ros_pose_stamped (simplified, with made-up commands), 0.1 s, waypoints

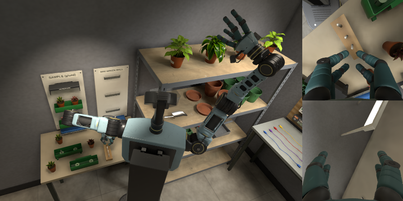R 168 -193 1157, 53 78 33, -65 13 75, 112, tips 19 -66 131, 19 66 131, -19 66 131, -19 -66 131. L 286 355 96, 0 0 -100, 4 100 0, 17, tips 19 16 131, 19 -16 131, -19 -16 131, -19 16 131. Base. Camera -650 2 1421, 75 5 -66, 16 -98 11
right_pose: {position: {x: 0.1677, y: -0.1928, z: 1.1567}, orientation: {x: -0.018, y: 0.580, z: 0.659, w: 0.478}}
right_gripper: {position: 0.1117}
right_thumb: {thumb_x: 0.0186, thumb_y: -0.0659, thumb_z: 0.1312}
right_index: {index_x: 0.0186, index_y: 0.0658, index_z: 0.1312}
right_middle: {middle_x: -0.0186, middle_y: 0.0658, middle_z: 0.1312}
right_ring: {ring_x: -0.0186, ring_y: -0.0657, ring_z: 0.1312}
left_pose: {position: {x: 0.2864, y: 0.3546, z: 0.0958}, orientation: {x: 0.021, y: 1.000, z: 0.002, w: 0.001}}
left_gripper: {position: 0.0166}
left_thumb: {thumb_x: 0.0186, thumb_y: 0.0163, thumb_z: 0.1311}
left_index: {index_x: 0.0186, index_y: -0.0165, index_z: 0.1311}
left_middle: {middle_x: -0.0186, middle_y: -0.0160, middle_z: 0.1310}
left_ring: {ring_x: -0.0186, ring_y: 0.0159, ring_z: 0.1309}
base: {forward: 0.0000, left: 0.0000, turn_left: 0.000}

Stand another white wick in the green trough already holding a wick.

right_pose: {position: {x: 0.1676, y: -0.1924, z: 1.1567}, orientation: {x: -0.020, y: 0.586, z: 0.654, w: 0.479}}
right_index: {index_x: 0.0186, index_y: 0.0657, index_z: 0.1312}
right_middle: {middle_x: -0.0186, middle_y: 0.0657, middle_z: 0.1312}
left_pose: {position: {x: 0.2867, y: 0.3538, z: 0.0892}, orientation: {x: 0.016, y: 1.000, z: 0.000, w: -0.002}}
left_gripper: {position: 0.0162}
left_index: {index_x: 0.0186, index_y: -0.0164, index_z: 0.1306}
left_middle: {middle_x: -0.0186, middle_y: -0.0161, middle_z: 0.1310}
left_ring: {ring_x: -0.0186, ring_y: 0.0154, ring_z: 0.1308}
base: {forward: 0.0002, left: 0.0004, turn_left: -0.001}
